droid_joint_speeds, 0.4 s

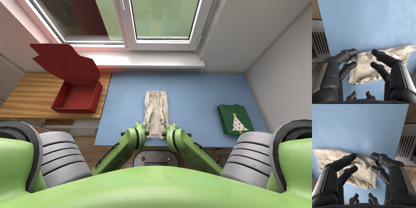R joints -50 -67 55 115 130 106 15, 270 -83 63, 37 0 -93, -93 0 -37, 34, tips 18 -25 147, 18 25 147, -18 25 146, -18 -25 147. L joints -48 -39 16 137 122 121 2, 276 83 62, 38 0 -93, 93 0 38, 34, tips 18 26 147, 18 -25 147, -18 -25 147, -18 25 147. Torso joints 678. Base. Head 0 62. Camera 94 0 746, 47 0 -88, 0 -100 0

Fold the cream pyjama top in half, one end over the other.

[0.08, 0.27, -0.22, 0.02, 0.00, 0.24, -0.22, 0.73, 0.000, 0.000, 0.000, 0.000, 0.000, 0.000, 0.000, 0.000, 0.000, 0.000, 0.000, 0.000, 0.12, 0.01, 0.11, -0.15, 0.08, 0.10, -0.14, 0.73, 0.000, 0.000, 0.000, 0.000, 0.000, 0.000, 0.000, 0.000, 0.000, 0.000, 0.000, 0.000, 0.014, 0.000, 0.000, 0.000, 0.00, 0.00]
